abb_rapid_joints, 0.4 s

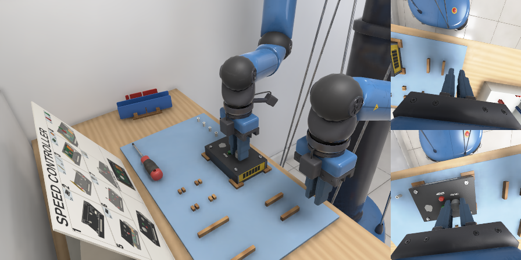R joints -32 5 101 0 -106 32, 409 -15 67, 0 0 -100, 1 100 0, 21. L joints -1 -5 118 0 -113 0, 391 213 95, 0 0 -100, 1 100 0, 12. Torso joints 730. Camera 774 460 566, -37 -73 -57, -85 52 -10
T_ROB_R: MoveAbsJ [-31.5,5.3,101.0,-0.2,-106.5,32.0], vmax, fine, tool0;
T_ROB_R: g_MoveTo 20.7;
T_ROB_L: MoveAbsJ [-0.6,-5.2,118.1,-0.1,-112.9,0.1], vmax, fine, tool0;
T_ROB_L: g_MoveTo 11.9;
Set_torso [729.7];

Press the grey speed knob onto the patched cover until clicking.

T_ROB_R: MoveAbsJ [-31.4,5.4,99.1,-0.1,-104.6,31.9], vmax, fine, tool0;
T_ROB_R: g_MoveTo 0.0;
T_ROB_L: MoveAbsJ [-0.5,-4.9,117.7,-0.1,-112.9,0.1], vmax, fine, tool0;
